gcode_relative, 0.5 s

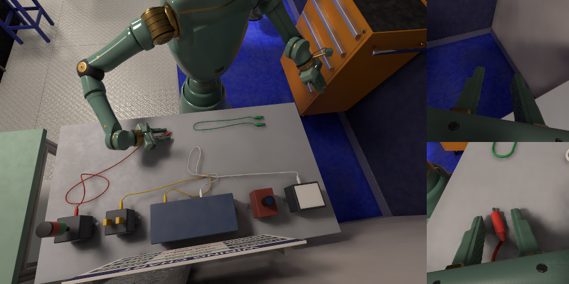R 323 -399 17, 5 82 -57, 100 -6 0, 33. L 552 263 171, 72 39 -57, 49 -87 2, 33. Base. Camera 744 -452 840, -31 24 -92, 54 84 4

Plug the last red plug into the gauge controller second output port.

T1 G91 G1 X0.1 Y0.8 Z-4.8
